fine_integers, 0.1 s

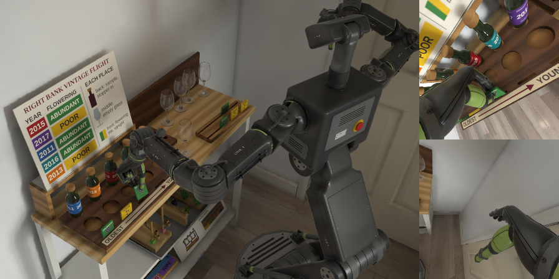R 364 -330 331, 0 0 -100, 96 -27 0, 96, tips 15 -12 123, 21 106 124, 4 106 125, -13 107 122, -28 104 102. L 284 589 76, -38 -2 -92, -87 -34 37, 1, tips 15 -37 124, 24 -52 126, 7 -54 125, -11 -43 56, -22 -42 51. Base. Camera -748 1101 1256, 60 -47 -65, -59 -81 4
36434,-33019,33135,25019,18974,16,9600,1496,-1204,12306,2111,10566,12424,396,10634,12532,-1254,10670,12162,-2814,10437,10222,28356,58896,7646,23490,-16431,-4526,96,1549,-3725,12404,2419,-5240,12572,672,-5402,12461,-1050,-4310,5598,-2198,-4159,5059,0,0,0

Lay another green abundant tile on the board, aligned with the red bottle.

36424,-33033,33133,25026,18978,8,9600,1492,-1200,12307,2112,10562,12425,393,10631,12533,-1256,10666,12164,-2816,10434,10224,28112,58878,7227,23784,-16347,-4569,0,1906,-5325,11802,2149,-4353,12228,592,-4838,12193,-1072,-4337,5587,-2158,-4160,5055,-6,12,1
